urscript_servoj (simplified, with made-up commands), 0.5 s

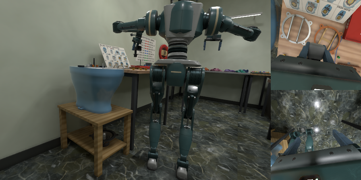R joints 57 66 -39 126 92 -114 55, 347 -297 1023, -1 0 -100, 0 -100 0, 110. L joints 84 79 -76 112 73 -102 98, 413 447 1012, 12 30 -95, 93 -37 0, 41. Torso joints 393. Base. Camera -1066 19 846, 95 25 -18, 27 -96 5
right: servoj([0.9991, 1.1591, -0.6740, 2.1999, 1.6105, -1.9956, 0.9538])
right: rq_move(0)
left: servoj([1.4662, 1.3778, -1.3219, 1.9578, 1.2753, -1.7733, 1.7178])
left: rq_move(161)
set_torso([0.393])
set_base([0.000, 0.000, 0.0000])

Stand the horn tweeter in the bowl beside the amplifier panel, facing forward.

left: servoj([1.4198, 1.7625, -1.3053, 2.0095, 1.3157, -1.6245, 1.4264])
left: rq_move(199)
set_base([0.000, 0.000, -0.0001])
